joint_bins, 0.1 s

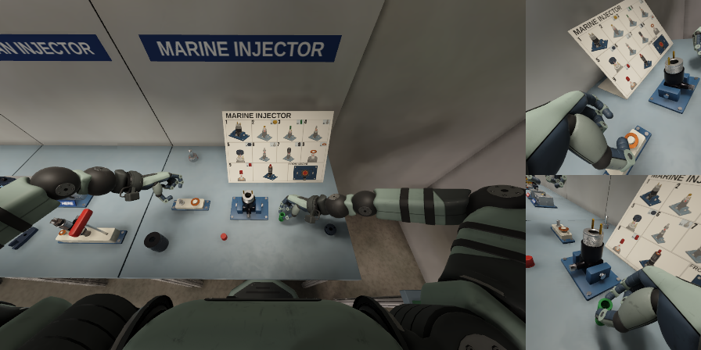R joints 91 54 50 121 5 8 -56, 391 -72 63, -27 52 -81, 89 46 0, 7, tips 13 25 104, 13 52 105, 6 37 58, -8 34 52. L joints 133 85 39 115 40 -16 -70, 423 285 155, -17 -39 -90, -92 40 1, 21, tips 14 -16 91, 14 -63 91, 6 -37 62, -8 -34 55. Torso joints 774. Base. Head 0 54. Camera 127 1 677, 58 0 -82, 0 -100 0

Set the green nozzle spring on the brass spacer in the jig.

133 130 134 139 136 143 143 0 128 128 128 128 128 128 128 128 128 128 128 128 127 127 127 127 126 128 127 67 128 128 128 128 128 128 128 128 128 128 128 128 130 128 128 128 128 128
